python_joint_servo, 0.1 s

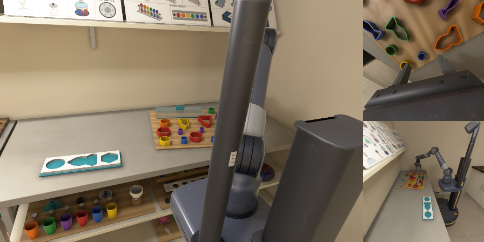R joints 38 46 62 0 72 -101, 493 -342 126, 0 0 -100, 88 -47 0, 71. Torso joints 514. Base. Camera -360 388 558, 82 -37 -44, -38 -92 7
arm.servo_j([0.669, 0.804, 1.085, -0.001, 1.254, -1.755])
arm.gripper.move(0.071)
torso.move(0.514)
base.move(0.000, 0.000, 0.000)

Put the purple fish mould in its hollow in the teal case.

arm.servo_j([0.580, 0.943, 0.913, 0.006, 1.282, -1.868])
